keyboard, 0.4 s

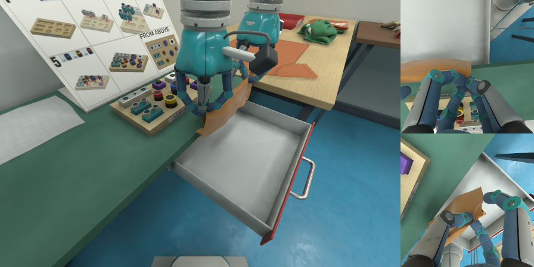R 111 174 357, -5 100 -4, 71 0 -70, 0, tips 0 1 119, 40 0 123, 0 13 120, -75 0 122. L 3 172 229, -2 100 -2, 4 -2 -100, 0, tips 0 2 124, 11 0 115, 0 -5 123, -7 0 123. Base. Head 0 46. Camera 1038, 0 72 70, 100 0 0

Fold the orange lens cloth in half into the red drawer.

R> d4 f46 s1 q1 L> d4 f45 s1
